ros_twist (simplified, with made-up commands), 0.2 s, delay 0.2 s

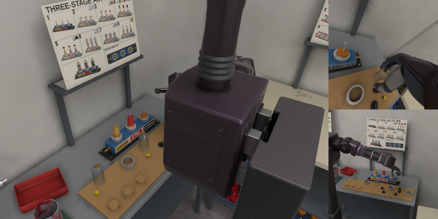R 405 -474 164, 0 0 -100, 53 -85 0, 40, tips 13 13 104, 20 65 106, 5 65 105, -8 34 55, -18 33 50. Base. Camera -91 410 852, 42 -70 -58, -85 -53 2

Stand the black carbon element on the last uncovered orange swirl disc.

twist: {linear: {x: -0.072, y: -0.074, z: -0.038}, angular: {x: -0.01, y: 0.02, z: -0.70}}
gripper: {position: 0.040}
thumb: {thumb_x: 0.000, thumb_y: 0.000, thumb_z: 0.000}
index: {index_x: 0.000, index_y: 0.000, index_z: 0.000}
middle: {middle_x: 0.000, middle_y: 0.000, middle_z: 0.000}
ring: {ring_x: 0.000, ring_y: 0.000, ring_z: 0.000}
little: {little_x: 0.000, little_y: 0.000, little_z: 0.000}
cmd_vel: {linear: {x: 0.000, y: 0.000}, angular: {z: 0.00}}
